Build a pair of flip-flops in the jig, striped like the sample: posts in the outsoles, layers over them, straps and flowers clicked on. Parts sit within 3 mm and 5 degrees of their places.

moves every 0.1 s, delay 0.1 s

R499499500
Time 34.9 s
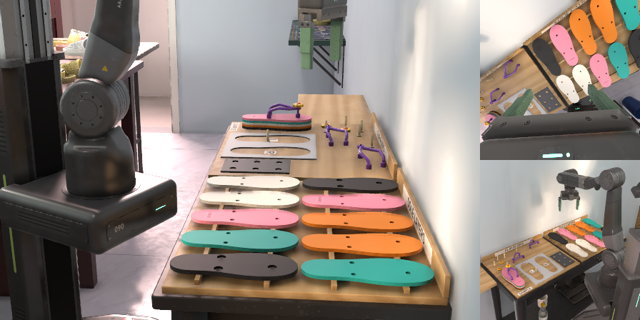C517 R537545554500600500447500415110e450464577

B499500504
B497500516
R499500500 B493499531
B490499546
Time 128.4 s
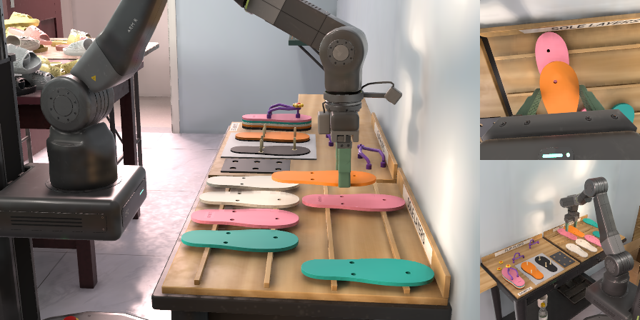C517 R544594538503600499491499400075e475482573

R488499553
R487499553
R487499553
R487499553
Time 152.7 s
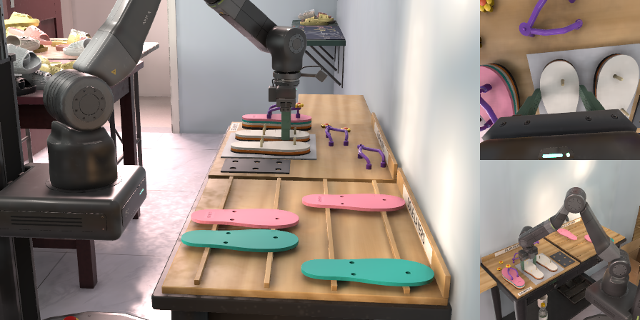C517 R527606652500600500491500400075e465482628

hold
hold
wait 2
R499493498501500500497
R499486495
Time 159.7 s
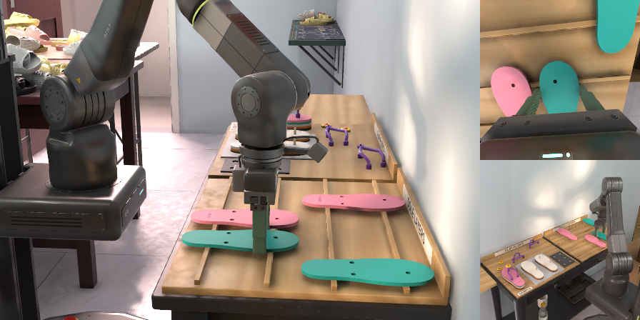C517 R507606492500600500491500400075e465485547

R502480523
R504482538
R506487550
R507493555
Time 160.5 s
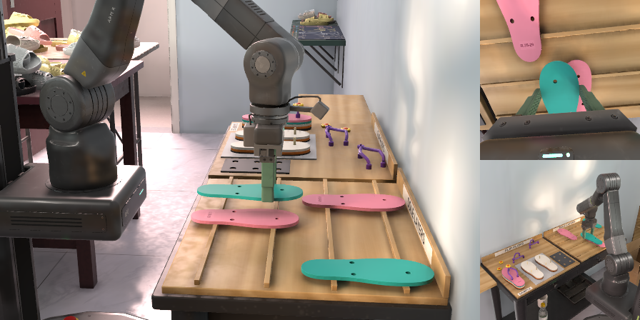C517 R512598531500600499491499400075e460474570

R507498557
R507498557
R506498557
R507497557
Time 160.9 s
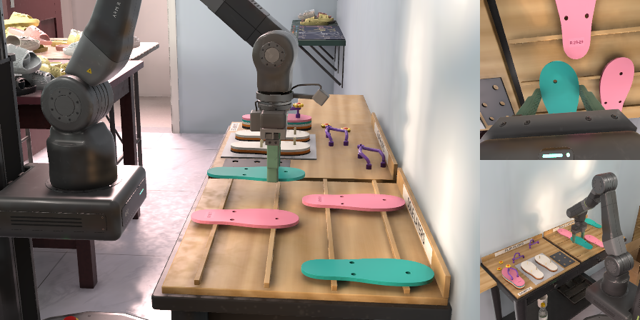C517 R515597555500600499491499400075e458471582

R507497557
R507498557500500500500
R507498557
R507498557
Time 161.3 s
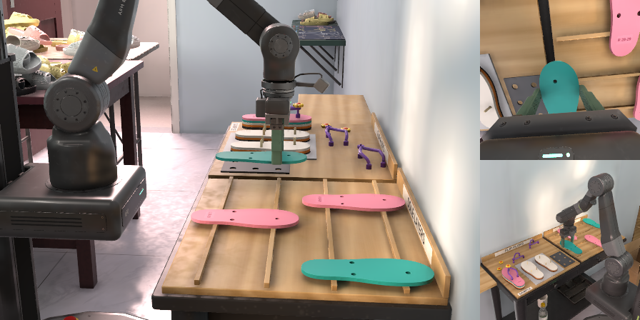C517 R519597579500600498491498400075e457470592

R507498557
R507498557
R508498557
R508498556
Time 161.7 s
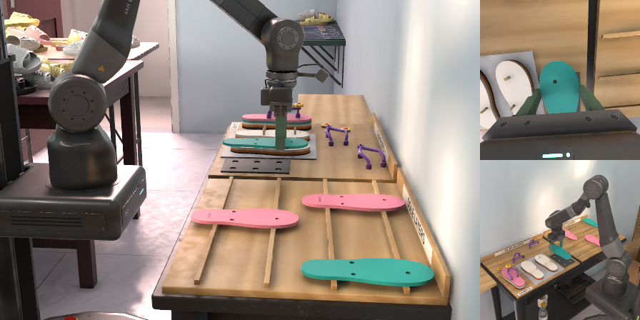C517 R522596604500600498491498400075e457471603

R507499552
R505501546
R504504532
R502506518
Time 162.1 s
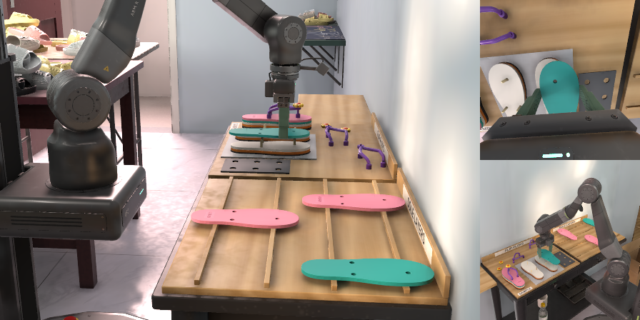C517 R524597623500600499491498400075e459474611

R501505507
R500501502
hold
hold
hold
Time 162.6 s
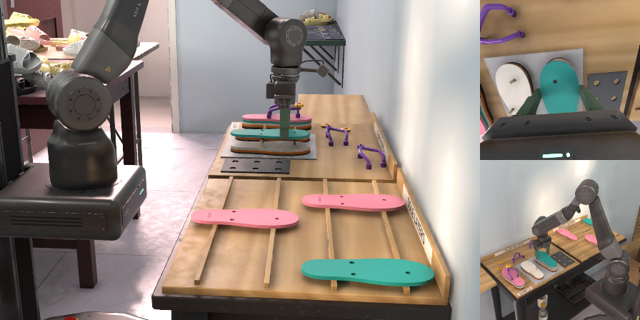C517 R525598625500600499491499400075e460474612

hold
R499499498
hold
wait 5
R500502499
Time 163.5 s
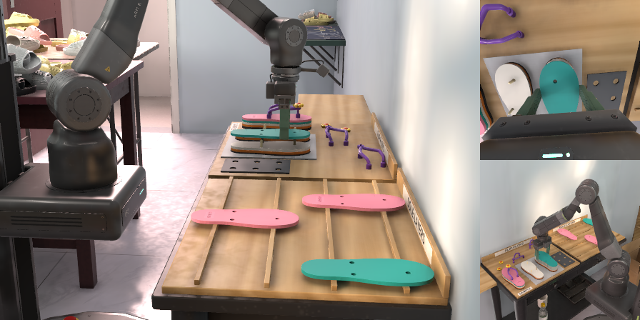C517 R525598625500600499491499400075e460474612

R500505499
R500507499
R499508499
R499510499
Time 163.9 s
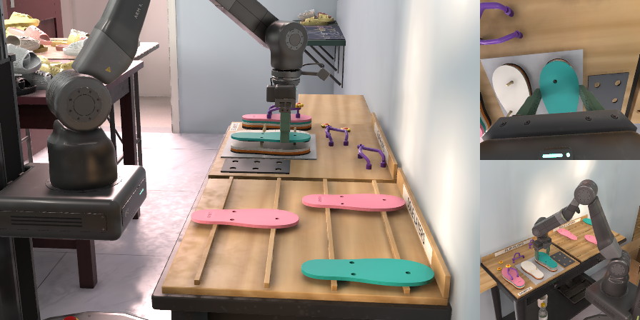C517 R525601625500600499491499400075e462476613

R499511499
R499507499
hold
hold
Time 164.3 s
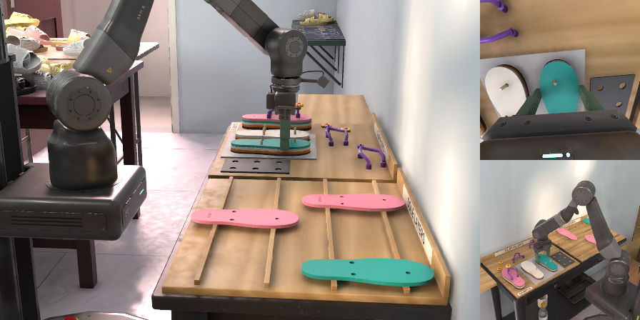C517 R525604625500600499491499400075e464477614

R499500500500500500510
hold
hold
hold
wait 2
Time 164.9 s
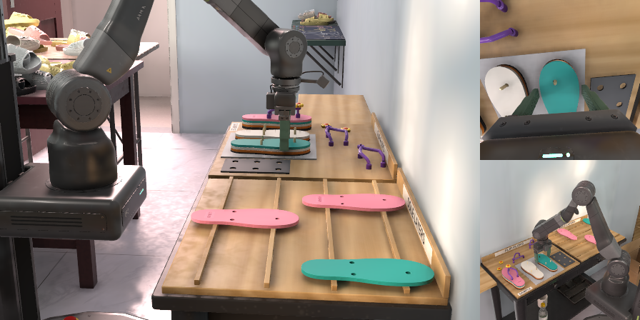C517 R525604625499600499491499400085e464477614

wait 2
R500488497500500500497
R501478492
R503477476
R506483459500500499500
R509491448
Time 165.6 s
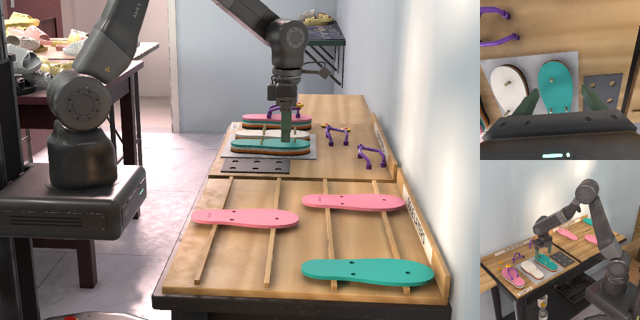C517 R526597618500600499491499400082e460473608

R509498446
R509502446
R508502446499500499500
R508502446
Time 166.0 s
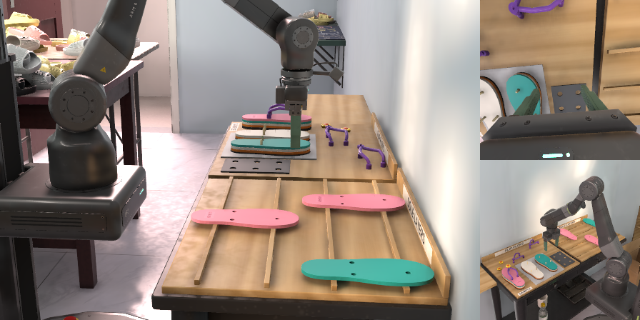C517 R530596595500600500491500400082e463474598

R509502447
R509502447500500499500
R509502446
R509502446499500499500
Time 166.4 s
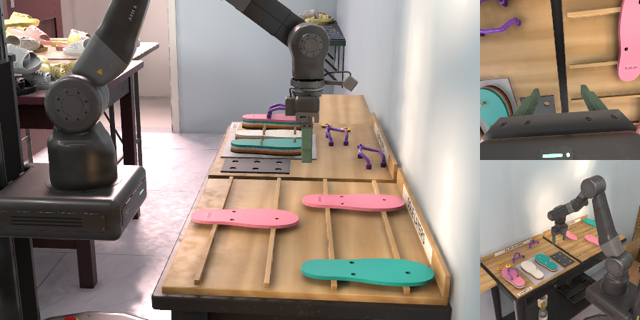C517 R534597572502600500491500400082e468476588

R508502447499500499500
R508501447
R509501447500500499500
R509502447
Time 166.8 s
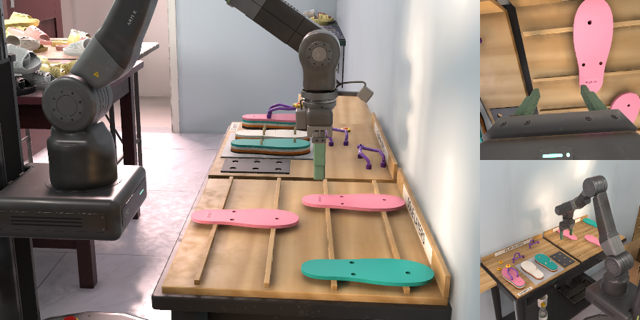C517 R538598549502600499491500400082e473480577

R509502447499501499500
R509502447499501498500
R509502447
R509501447
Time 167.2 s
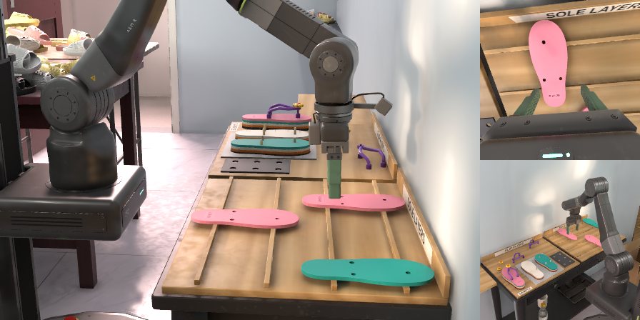C517 R542599526504600499490500400082e478486565

R509502448
R508502448499500499500
R508502447
R509501447500500499500
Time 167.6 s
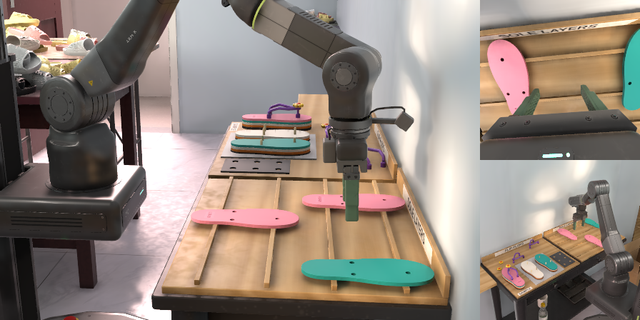C517 R546600503505600499490500400082e482495552

R509501447500500499500
R509502448
R509502449499500499500
R508501453
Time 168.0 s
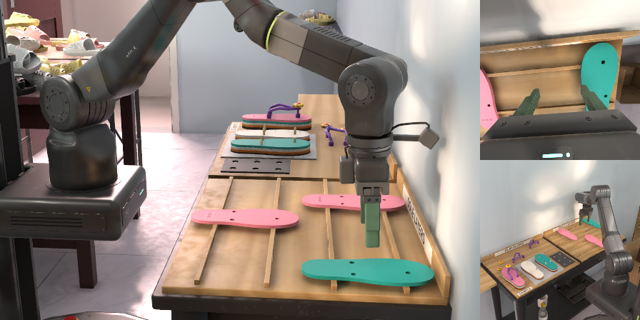C517 R551602480506600500490500400082e487508539

R506501459
R504501471500500499500
R503501483
R501500493
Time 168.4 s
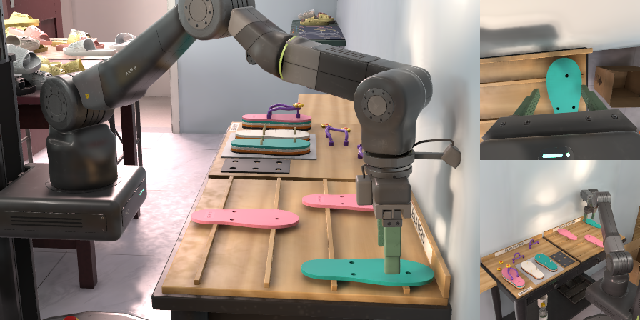C517 R553602465506600500490500400082e489520531

hold
hold
R500498501
hold
hold
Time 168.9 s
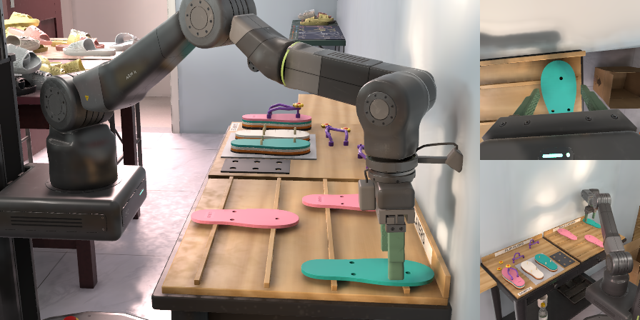C517 R554603463507600499490500400082e489521530

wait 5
R499498502
hold
hold
hold
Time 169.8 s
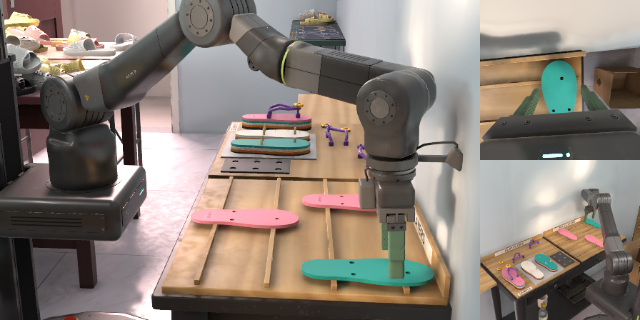C517 R554603464507600499490500400082e489520531

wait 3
R499504502
R499509503
R499510502
R499507501
R499504501
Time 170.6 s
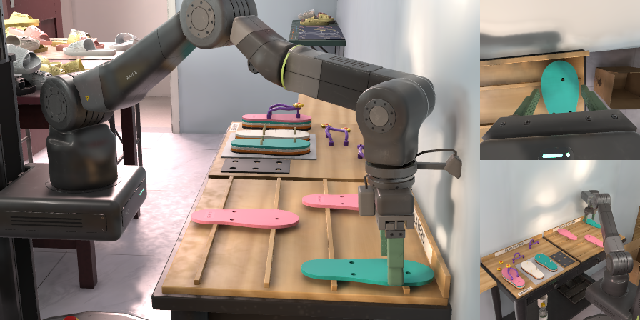C517 R554606464507600499490500400082e490521531

hold
hold
R499498501499499499489
hold
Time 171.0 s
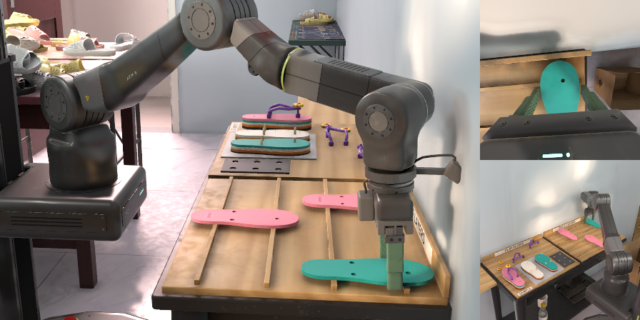C517 R554607464507600499491500400082e490521531

R499498501500500500500
hold
hold
hold
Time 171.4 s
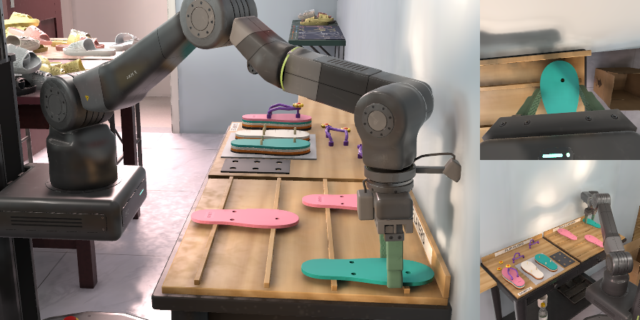C517 R554607464507600499491499400075e490521531

R499500501500500500494
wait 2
R499492501
R499484501
R500479501
R499479503
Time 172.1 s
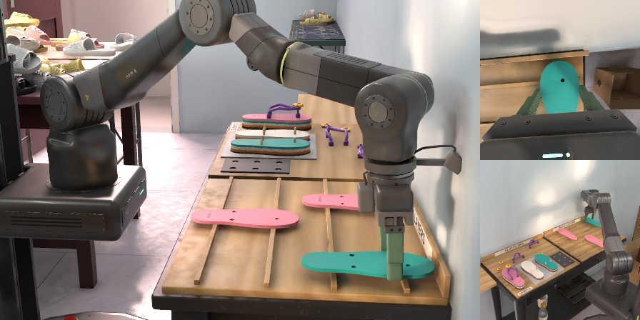C517 R554602464507600499491500400075e489519531

R498483511
R496487521
R495490536
R493492548
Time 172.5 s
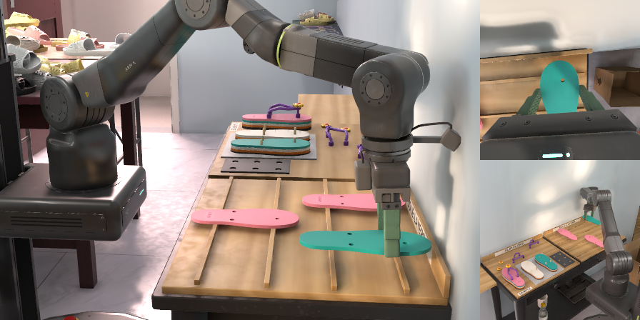C517 R552596473507600499491500400075e486510537

R492494556
R491495558
R491496558
R491497557
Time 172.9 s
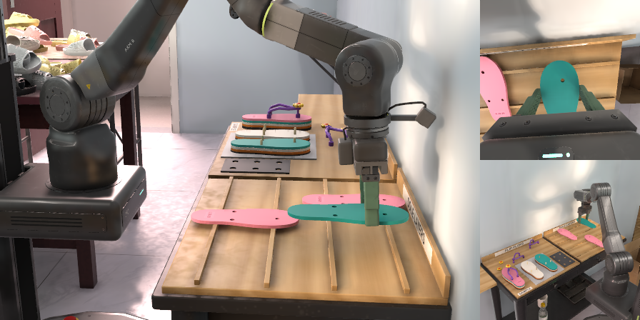C517 R549595497507600499491499400075e481495551

R491499557
R491499558
R491499558
R492498557
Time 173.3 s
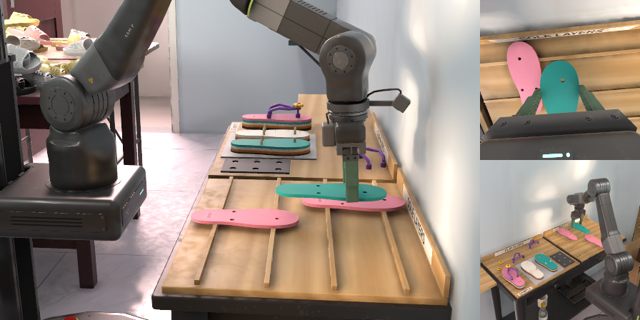C517 R546595521507600499491499400075e476485565

R492499557
R491499558
R491499558
R491499557
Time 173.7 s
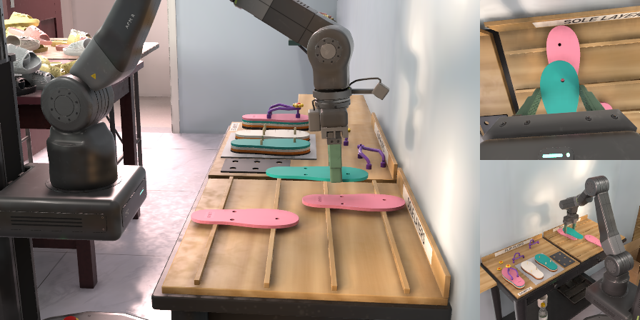C517 R542594546507600499491499400075e471479577

R491499557
R492499557
R492500557
R491500557
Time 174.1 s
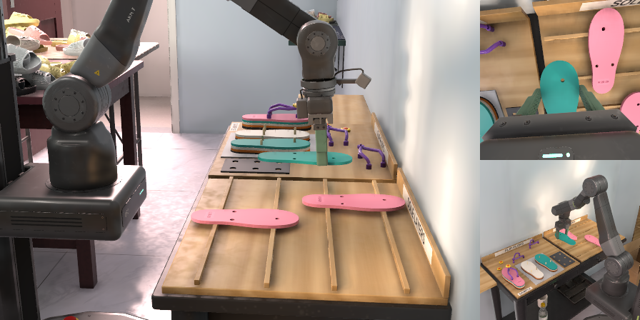C517 R539594570507600499491499400075e467475588

R491499557
R491499557
R492499557
R491499556
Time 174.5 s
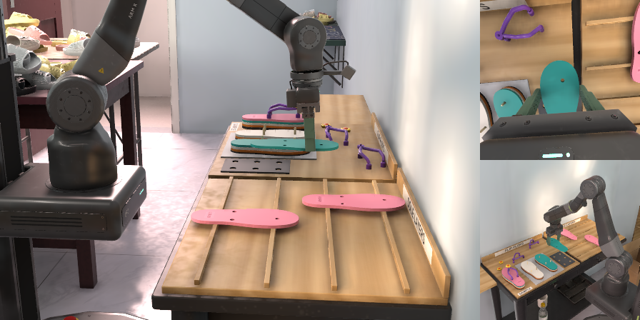C517 R535594595507600498491499400075e463474599

R491499556
R491500557
R492500557
R492501556
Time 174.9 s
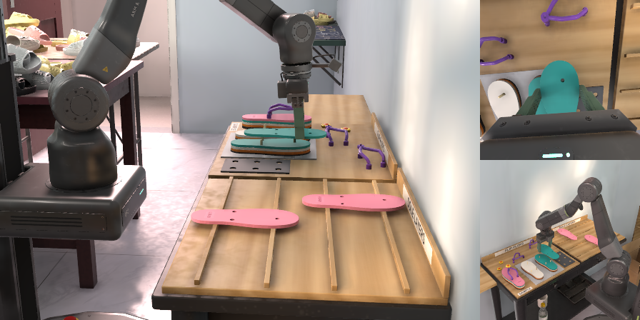C517 R532595619507600498491499400075e460474609

R491501556
R491502556
R492503552
R493504545
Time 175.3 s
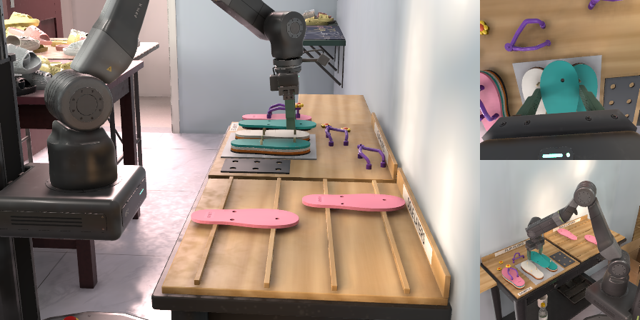C517 R529596643507600498491499400075e459476620

R495505531
R496506518
R498503508
R499500502
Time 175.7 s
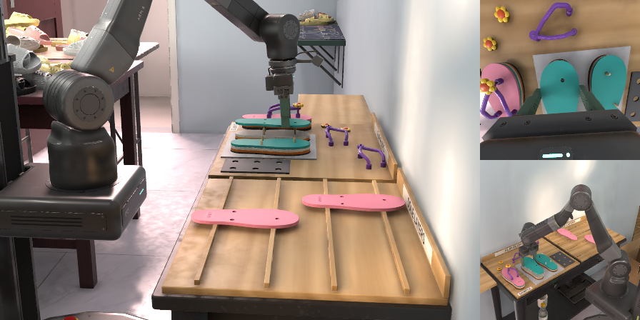C517 R527598653507600499491499400075e459478625

hold
hold
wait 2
R499499497
hold
